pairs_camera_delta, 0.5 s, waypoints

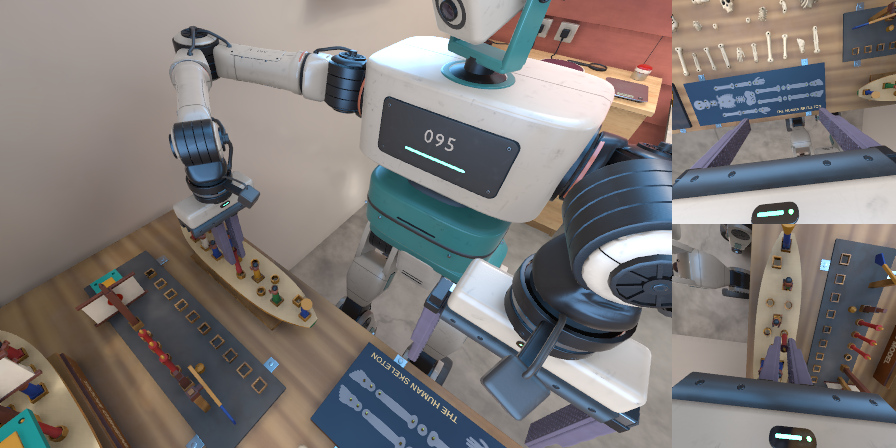R -208 61 646, -3 70 72, -64 54 -55, 13. L 153 183 353, -3 69 72, -78 -47 42, 128. Base. Camera 644, 3 -69 -72

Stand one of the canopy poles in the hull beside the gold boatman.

R: position x=+0 y=+3 z=+3 rotation rx=+0.8 ry=+0.2 rz=-0.5 grip=-13 | L: position x=+0 y=+0 z=+0 | base forward=+0 left=+0 turn_left=+0.0
